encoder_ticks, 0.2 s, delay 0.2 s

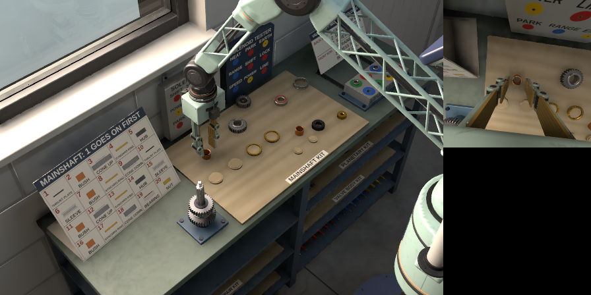R joints -19 50 97 0 33 19, 807 273 73, 0 0 -100, 0 -100 0, 47. Torso joints 153. Camera -238 1136 1531, 50 -45 -74, -68 -73 -2
1828,2621,3147,2049,2423,2268,47,153

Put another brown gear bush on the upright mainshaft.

1828,2640,3148,2048,2403,2269,47,153
